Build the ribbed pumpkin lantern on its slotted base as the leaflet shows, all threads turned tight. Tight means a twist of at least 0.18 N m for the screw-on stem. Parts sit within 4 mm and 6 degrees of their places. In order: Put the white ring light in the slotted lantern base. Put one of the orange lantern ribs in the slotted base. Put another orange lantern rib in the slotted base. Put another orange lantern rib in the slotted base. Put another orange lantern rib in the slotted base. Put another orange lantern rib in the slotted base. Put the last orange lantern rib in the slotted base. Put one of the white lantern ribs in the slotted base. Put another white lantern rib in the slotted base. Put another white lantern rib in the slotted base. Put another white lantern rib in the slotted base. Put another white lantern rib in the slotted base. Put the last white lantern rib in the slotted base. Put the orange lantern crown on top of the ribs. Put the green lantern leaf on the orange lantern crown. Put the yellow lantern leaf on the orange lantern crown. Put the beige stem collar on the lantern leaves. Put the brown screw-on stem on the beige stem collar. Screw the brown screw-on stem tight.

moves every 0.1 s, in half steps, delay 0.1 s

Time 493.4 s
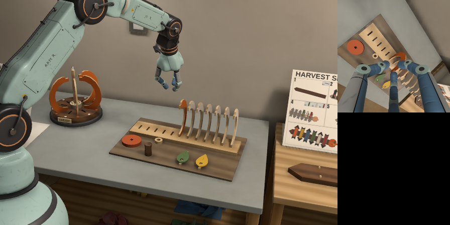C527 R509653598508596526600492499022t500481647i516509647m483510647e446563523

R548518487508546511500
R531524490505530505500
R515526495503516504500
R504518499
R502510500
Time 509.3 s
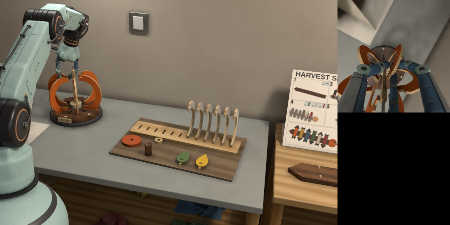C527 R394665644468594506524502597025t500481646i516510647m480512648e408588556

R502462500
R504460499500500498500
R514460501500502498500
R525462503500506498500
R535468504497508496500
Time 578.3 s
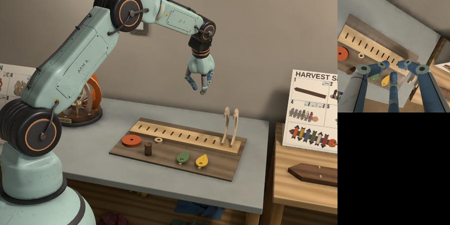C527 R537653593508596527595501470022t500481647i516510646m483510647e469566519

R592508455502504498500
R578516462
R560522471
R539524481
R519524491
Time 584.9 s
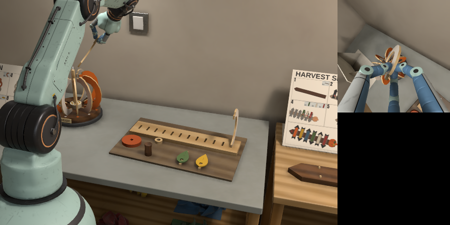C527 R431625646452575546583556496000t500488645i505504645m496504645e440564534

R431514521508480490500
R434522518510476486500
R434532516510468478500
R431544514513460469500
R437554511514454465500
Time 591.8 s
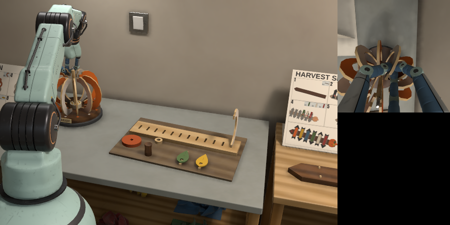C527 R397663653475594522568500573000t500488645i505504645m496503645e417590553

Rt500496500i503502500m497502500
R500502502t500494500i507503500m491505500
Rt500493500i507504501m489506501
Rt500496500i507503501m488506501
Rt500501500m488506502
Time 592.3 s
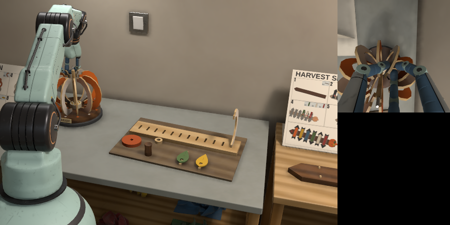C527 R397663653475594522568500573014t500480646i512507646m490506644e417590553

Rm488506503
Ri501501500m489507503
Rm489507504
hold
Rm490507505
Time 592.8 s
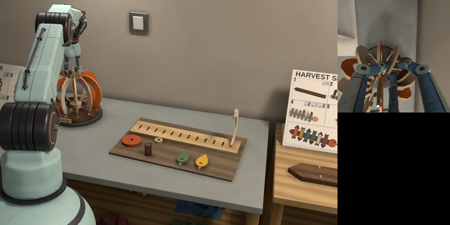C527 R397663653476594522568500573020t500481646i516510646m485508644e417590553

Rm490507505
Rm490508505
Rm490508505
hold
hold
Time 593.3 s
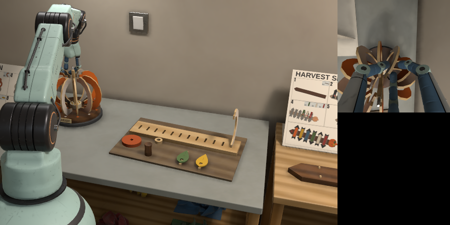C527 R397663652476594522568500573021t500481646i516510646m484508646e417590553

Rm490509504
hold
hold
Rm490509504
hold
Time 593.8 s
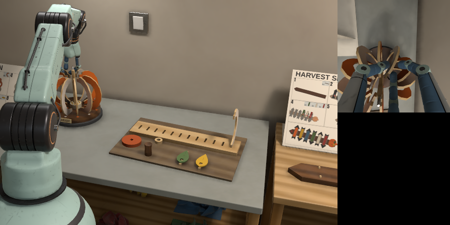C527 R397663652476594522568500573022t500481646i516510646m483509647e417590553

hold
hold
Rm490509503
Rm490510503
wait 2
R505494503
R505478503
R506466501
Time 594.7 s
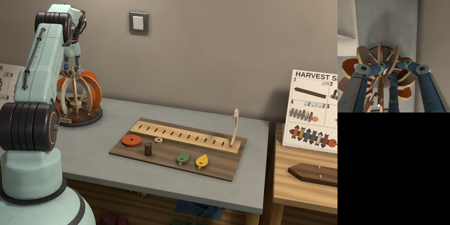C527 R397662652476594522568500573023t500481646i516510646m482510647e417589553

R510458500m496507501
R525458493500504500500m500504500
R542466486496510501500m505497498
R554472482496512501500m508493497
R558480482496512499500m507493497
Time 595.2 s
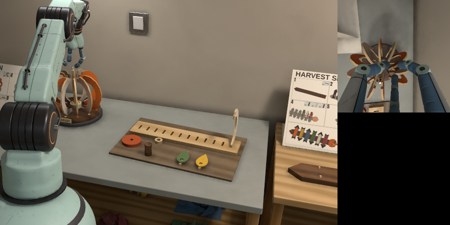C527 R402652651476594522571501571029t500481646i516510646m476517649e419584550

R558484482496512499500
R561490479496512501500
R574490472496514501500m501499500
R591488465496518499500
R599490462496520499500
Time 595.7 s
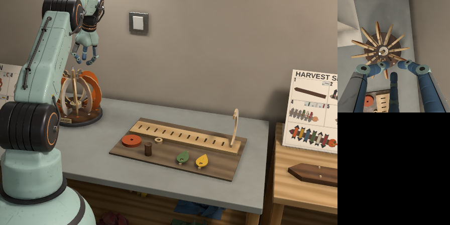C527 R420648645478595522579504562023t500481646i516510646m483510646e427576545

R600494460496520499500
R602496457496520499500
R598498458495520497500
R600500458495520497500
R600500458496520499500
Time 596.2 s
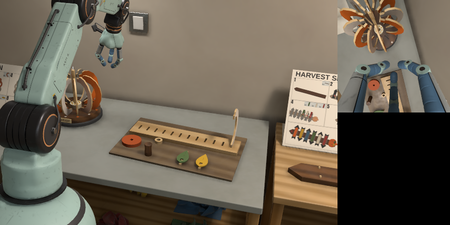C527 R447646634484596522589505545022t500481646i516510646m483510646e437567537

R602500455496520499500
R600502456496520499500
R602504455495520497500
R600504456497518496500
R597504454498518498500
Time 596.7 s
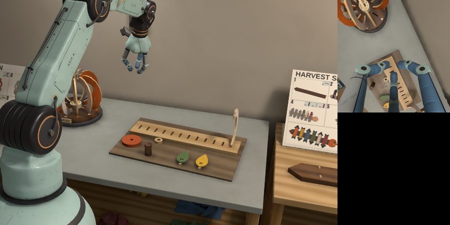C527 R475647622489597521596505528022t500481646i516510646m483510646e448564531

R599502454498520498500
R600504456498520498500
R598504456497518496500
R599504454497520496500
R599506454500520498500
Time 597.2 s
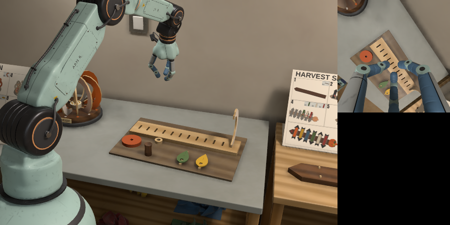C527 R502648609494598521599504510022t500481646i516510646m483510646e458564526

R599506454500520498500
R599506454499518496500
R597508454499518496500
R599508454500520498500
R599508454500520498500
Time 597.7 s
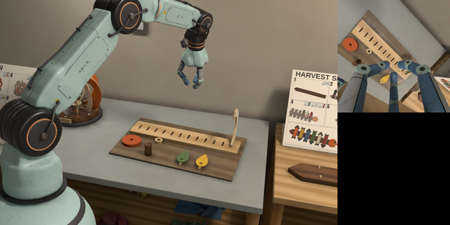C527 R529649596500598521600502492022t500481646i516510646m483510646e470569522

R597510454500518498500
R597512454500518498500
R597516454500518498500
R586522460502516498500
R567526468502514498500
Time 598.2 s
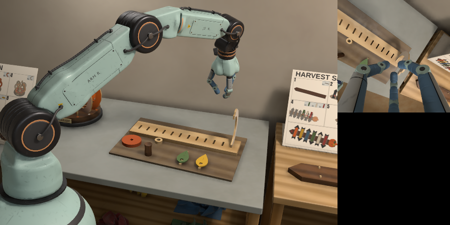C527 R556652584504598521597501475022t500481646i516510646m483510646e484581519

R543528480
R521526490500504498500
R508518499
R502510500
R500506500
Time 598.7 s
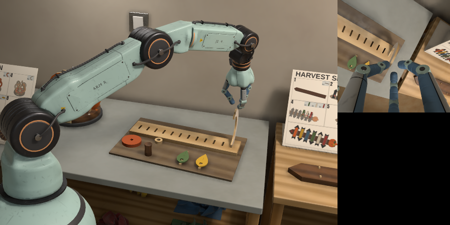C527 R567659579506598521595501468022t500481646i516510646m483510646e491590517

hold
R500502502
hold
hold
hold
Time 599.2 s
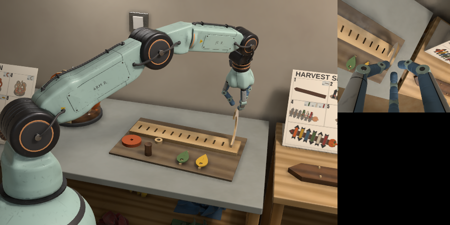C527 R567660579507598521595500468022t500481646i516510646m483510646e491590517

R500512500t500502500i497498499m503498499
R500524500t500509496i489493494m512493494
R500532502t500503499i496497498m505497498
R500532502t500509496i488493494m512493494
R500526500t500499501i501501501m499501501
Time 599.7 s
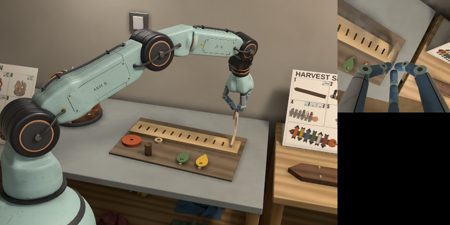C527 R567665579507598521595500468008t500487644i510505643m490506643e491591518

R500518500t500495503i507504504m493504504
R500512500t500494503i510505505m490504505
hold
Rt500499500i502501501m498501501
Rt500501500
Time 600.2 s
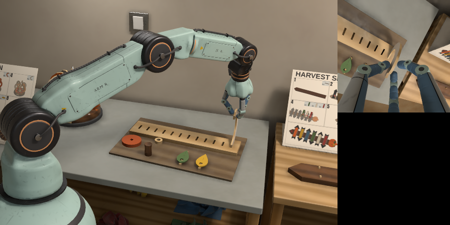C527 R567668579507598521595500468021t500481647i516509647m484509647e491593518

R500500500
Rt500505500i495497500m505497500
R500502500t500506500
Rt500506500i495497500m505497500
R500502500t500506500i495497500m505497500
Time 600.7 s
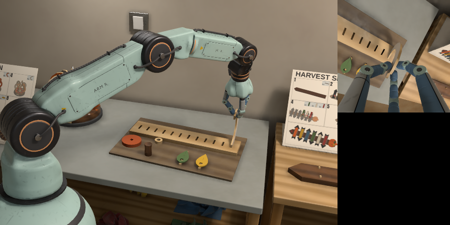C527 R567669579507598521595500468012t500487647i512507647m488507647e491593518

Rt500500499i495497499m501499499
Ri494496499
R500500500i494495499
R500490500t500508497i493495496m508495496
R500480500t500521489i480487484m522487485
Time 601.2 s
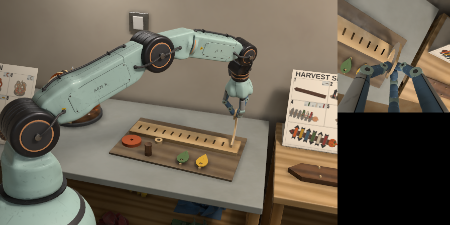C527 R567669579507598521595500468007t500486647i506505648m490506646e491593518

R500470500t500530480i470481470m532481472
R500468500t500532477i468479465m533480467
R500478500t500531478m532480468
Rt500530479i468479465
hold
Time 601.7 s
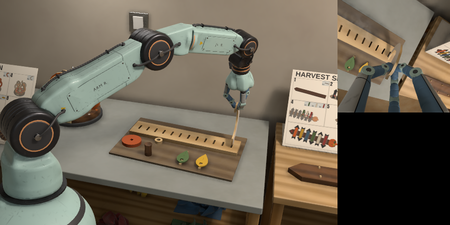C527 R567662579507598521595500468000t500490646i504505646m495505644e491591517

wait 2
B500503500
B500509500
B500516499
B500522499
B500526499
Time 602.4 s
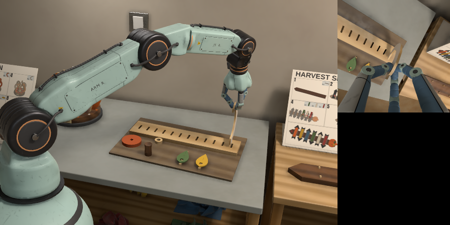C527 R564662580507598521595501468000t500489646i504505646m495505644e488591518

R498500500 B500530499
B500533499
B500535499
B499534499
B499534499
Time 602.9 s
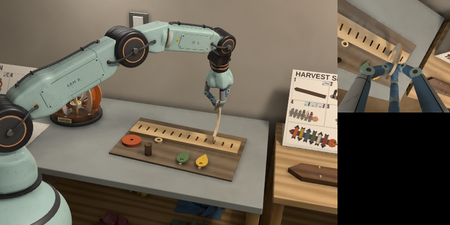C527 R548662583507598521595500467000t500489646i504505646m495505644e472591522

B500532499
B500529499
B500524499
B500519499
B500514499
